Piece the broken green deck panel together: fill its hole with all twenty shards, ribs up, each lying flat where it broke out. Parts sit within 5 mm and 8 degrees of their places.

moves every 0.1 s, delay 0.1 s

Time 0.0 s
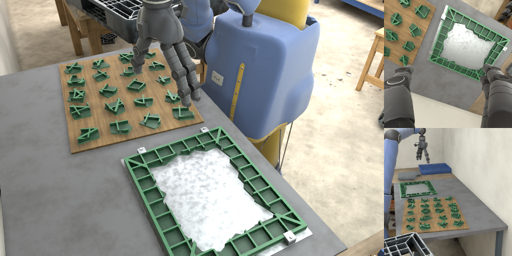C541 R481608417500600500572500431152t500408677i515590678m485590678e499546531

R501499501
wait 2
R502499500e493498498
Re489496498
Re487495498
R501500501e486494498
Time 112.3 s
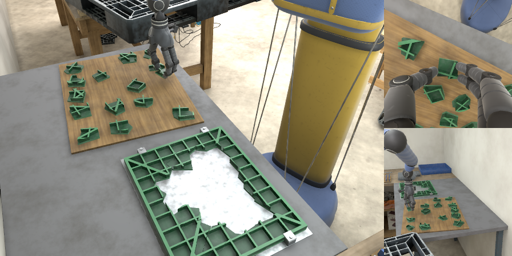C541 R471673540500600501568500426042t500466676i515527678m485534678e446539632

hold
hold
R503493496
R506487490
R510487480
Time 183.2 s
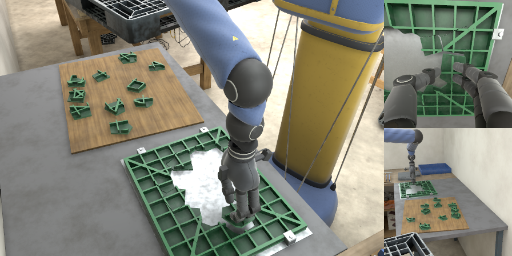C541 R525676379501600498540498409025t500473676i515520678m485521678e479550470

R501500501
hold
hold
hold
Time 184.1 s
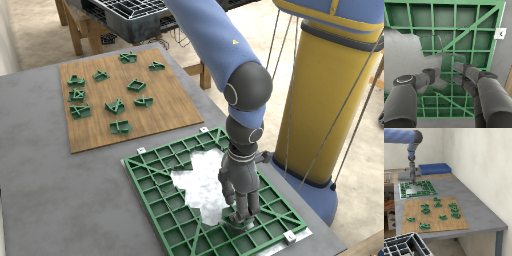C541 R525678379501600499540499408025t500473676i515520678m485521678e480552469

R501505501
R502506500
R502506500
R501506500
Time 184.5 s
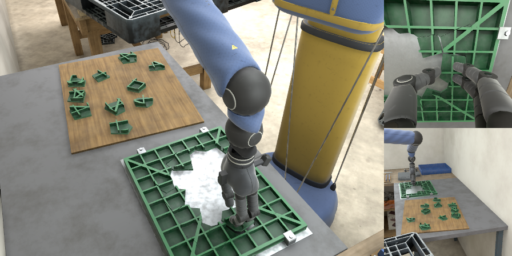C541 R525681379501600499540498408025t500473676i515520678m485521678e480553469

R501505500
R502503500
R503501499
R503500498
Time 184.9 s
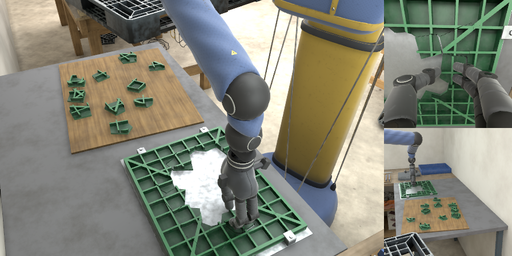C541 R525683379501600499540498408025t500473676i515520678m485521678e481555469

R503499498
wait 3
R502499500t500505499i500497500m500496499
Rt500499500i500499500m500499500
R502498501t500498500i500502500m500501500
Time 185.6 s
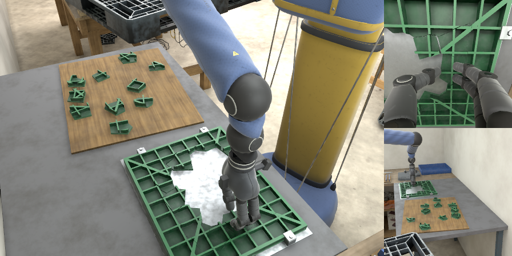C541 R526683378501600499540498408026t500472676i515520678m485521678e481555469

R502497501t500497500i500503500m500503500
R502495500t500497500i500504500m500504500
R501492500t500498500
R501488500t500501500i500505500m500504500
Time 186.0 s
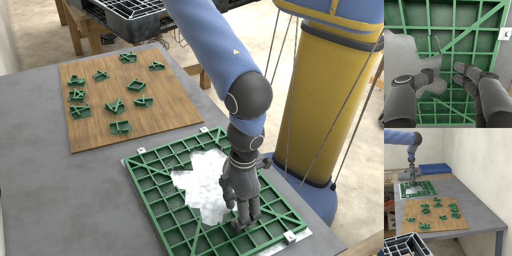C541 R526682378501600498540498408032t500469676i515523678m485524678e481555469

R501487501i500505500m500504500e499492500
R501488501e500492499
R501491500
R501494500
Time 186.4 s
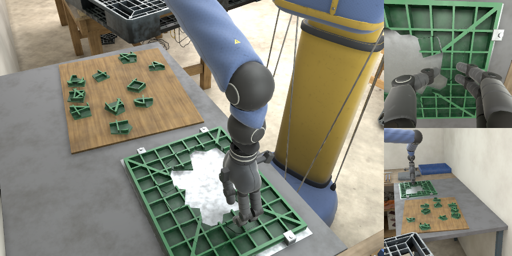C541 R526677379501600498540498408036t500470676i515528678m485528678e480551469

R502496500
R502497500
hold
hold
